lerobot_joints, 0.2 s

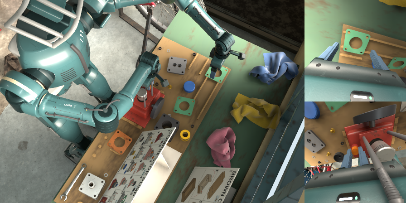R joints 91 -10 -101 83 -87 79 -86, 353 142 115, -1 0 -100, -2 -100 0, 20. L joints 90 44 -111 60 101 -71 14, 566 383 72, 0 0 -100, 1 -100 0, 96. Torso joints 386. Base. Camera 750 -527 1696, -20 35 -91, 87 48 -1
{"right_j1.pos": 90.8, "right_j2.pos": -10.5, "right_j3.pos": -101.4, "right_j4.pos": 82.9, "right_j5.pos": -87.0, "right_j6.pos": 78.5, "right_j7.pos": -86.0, "right_grip.pos": 19, "left_j1.pos": 89.7, "left_j2.pos": 44.4, "left_j3.pos": -111.3, "left_j4.pos": 60.0, "left_j5.pos": 101.1, "left_j6.pos": -71.5, "left_j7.pos": 14.3, "left_grip.pos": 87, "t1.pos": 385.6, "forward.pos": 0.0, "left.pos": 0.0, "turn_left.pos": 0.0}

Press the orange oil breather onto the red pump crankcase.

{"right_j1.pos": 89.6, "right_j2.pos": -10.8, "right_j3.pos": -102.5, "right_j4.pos": 82.0, "right_j5.pos": -87.8, "right_j6.pos": 77.6, "right_j7.pos": -86.4, "right_grip.pos": 0, "left_j1.pos": 89.5, "left_j2.pos": 44.2, "left_j3.pos": -111.2, "left_j4.pos": 59.4, "left_j5.pos": 101.2, "left_j6.pos": -71.5, "left_j7.pos": 13.9, "left_grip.pos": 87, "t1.pos": 385.2, "forward.pos": -0.1, "left.pos": 0.0, "turn_left.pos": 0.0}
